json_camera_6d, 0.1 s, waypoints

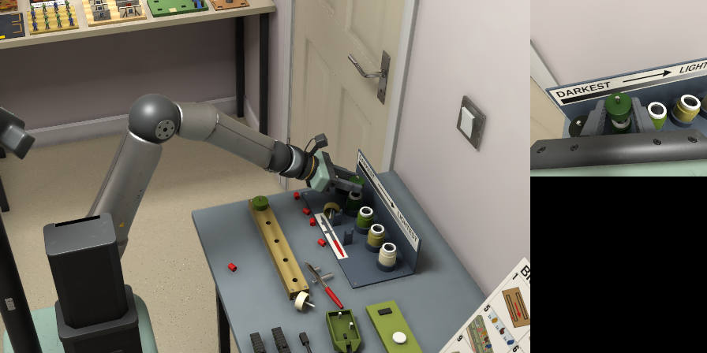R 219 13 1780, 89 27 37, 13 63 -77, 37. Base. Camera 1241, 1 -77 -63
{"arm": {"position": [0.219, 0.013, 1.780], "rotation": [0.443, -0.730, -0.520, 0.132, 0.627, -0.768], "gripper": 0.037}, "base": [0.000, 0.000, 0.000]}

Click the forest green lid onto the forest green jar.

{"arm": {"position": [0.219, 0.027, 1.791], "rotation": [0.445, -0.727, -0.523, 0.125, 0.629, -0.768], "gripper": 0.031}, "base": [0.000, 0.000, 0.000]}
